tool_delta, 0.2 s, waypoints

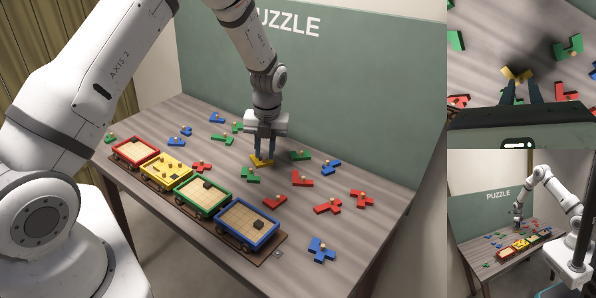R 93 548 738, -1 100 0, 97 1 -23, 25. Base. Camera 589, -2 58 81, 100 3 0

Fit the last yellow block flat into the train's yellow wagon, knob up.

R500500513 B500500500
